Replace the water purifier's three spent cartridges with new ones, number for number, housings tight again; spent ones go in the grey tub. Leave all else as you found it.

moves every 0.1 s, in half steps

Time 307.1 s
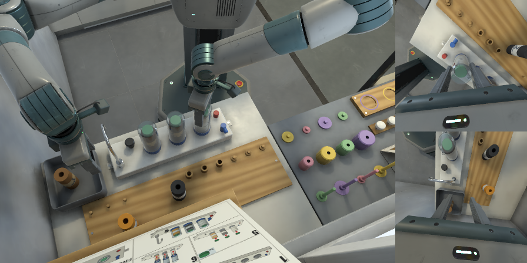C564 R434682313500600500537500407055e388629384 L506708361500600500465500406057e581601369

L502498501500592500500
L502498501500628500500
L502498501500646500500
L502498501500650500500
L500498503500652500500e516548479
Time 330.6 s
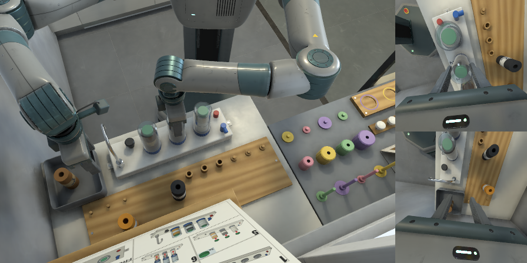C564 R434682313500600500537500407055e388629384 L485709353500600500528500404057e570641356

L502498501500372500500
L502498501498354499500
L502498501498350499500
L503498502498348499500
L503498502500346500500
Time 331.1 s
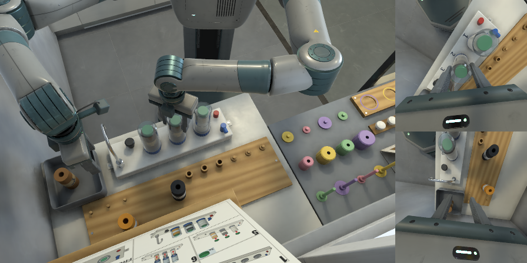C564 R434682313500600500537500407055e388629384 L485709353500600500595500470057e570638356

L503498502500346500500e495478504
L503498502500346500500
L503498502500346500500
L503498502500346500500
L503498502500346500500
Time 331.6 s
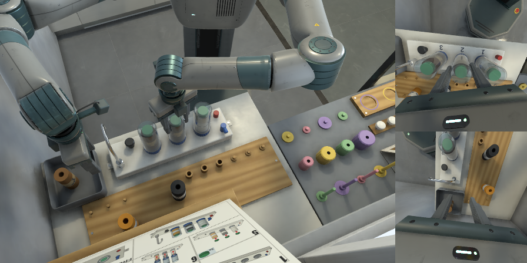C564 R434682313500600500537500407055e388629384 L485709353500600500574500567057e570633357

L503498502501346498500e492472507
L502498501501346498500
L502498501501346498500
L502498501500346500500
L502498501500346500500
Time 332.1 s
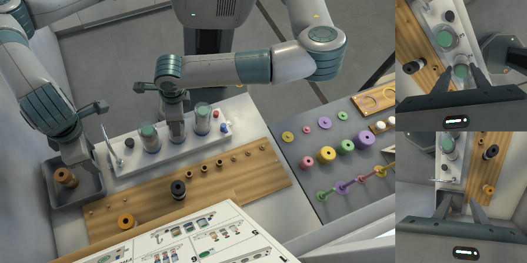C564 R434682314500600500537500407055e388629384 L485709353500600500479500598057e569627358

L502498501500346500500
L502498501500346500500e490468510
L502498501500346500500
L502498501500346500500
L502498501500346500500
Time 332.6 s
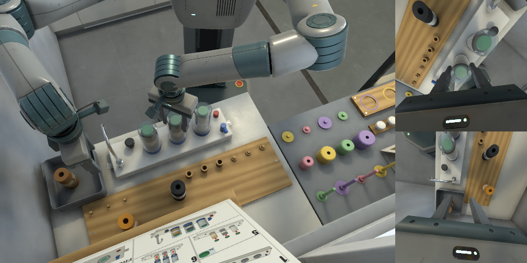C564 R434682314500600500537500407055e388629384 L485708353500600500405500532057e567620361

L502498501500346500500e485460516
L502498501500346500500
L502498501500346500500
L502498501500346500500
L502498501500346500500
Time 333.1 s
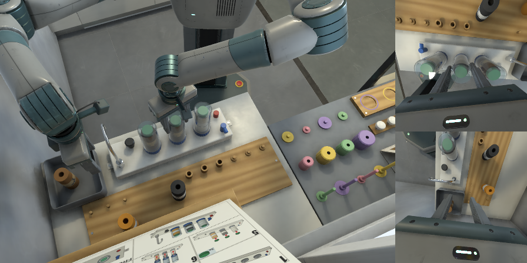C564 R434682314500600500537500407055e388629384 L485708353500600500425500434057e564612364

L502498501500354500500
L502498501500392500500
hold
hold
hold
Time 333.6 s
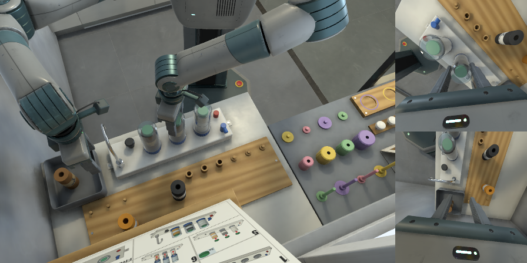C564 R434682313500600500537500407055e388629384 L485708353500600500473500404057e562606367

hold
hold
L503498502500546500510
L503498502500592500500
L503498502500632500500
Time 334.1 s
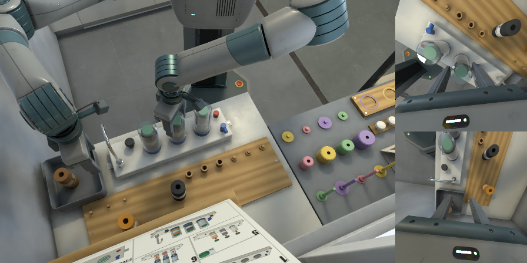C564 R434682313500600500537500407055e388629384 L485708353500600500448500414067e563607366

L502498501500646500500
L502500501499650502500
L502500501499652502500e513546480
L502498501499654502500
L503498502500654500500
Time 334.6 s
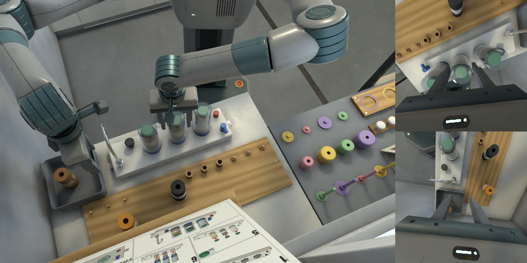C564 R434682313500600500537500407055e388629384 L485708353500600500400500499067e566616362

L502498504500654500500
L502498501500654500500
L502498501500654500500
L502498501500654500500
L502500501500652500500
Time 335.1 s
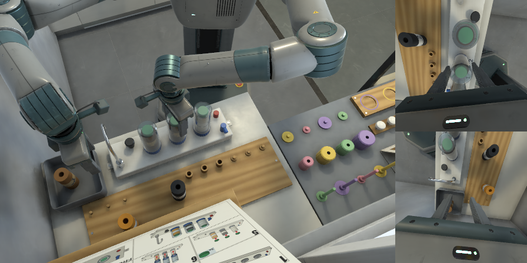C564 R434682313500600500537500407055e388629384 L485708353501600500449500586067e568625359

L502498501499652502500e504534491
L503498502500652500500
L503498502500654500500
L503498502500654500500
L502498501500654500500
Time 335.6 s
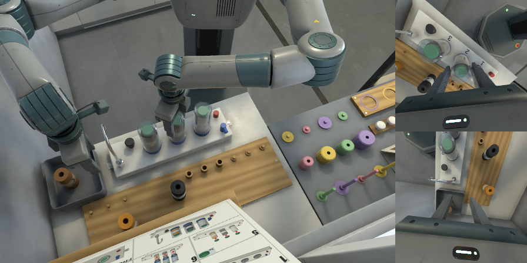C564 R434682313500600500537500407055e388629384 L485708353500600500549500587067e569631358

L502498501500654500500e502528494
L500500503500654500500
L500498503500654500500
L502498504500654500500
L502498501500654500500
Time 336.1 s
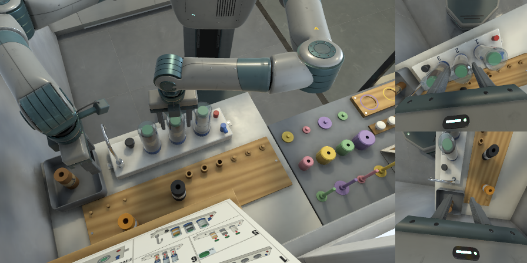C564 R434682313500600500537500407055e388629384 L485708353500600500600500502067e570636357

L503498502500654500500e500518497
L502500501500654500500
L502500501500654500500
L502498501500654500500
L502498501500646500500
